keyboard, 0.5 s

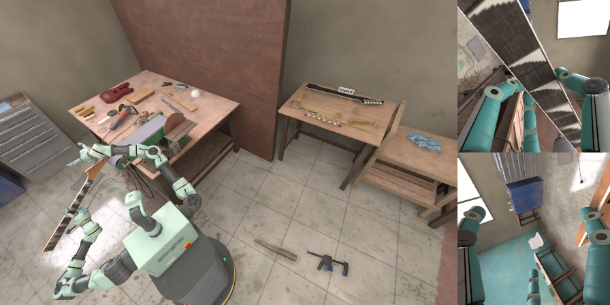R -999 804 763, -88 41 24, 10 66 -74, 142, tips 0 -82 147, 68 40 148, -72 41 147. L -1114 1063 539, -82 0 57, -25 -90 -35, 37, tips 0 42 149, 9 -16 148, -10 -16 148. Base. Camera 2022, -8 75 66, 99 11 0

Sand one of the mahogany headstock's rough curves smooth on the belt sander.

R> d5 r2 w5 index 1 0 -2 L> d5 r1 w6 x15
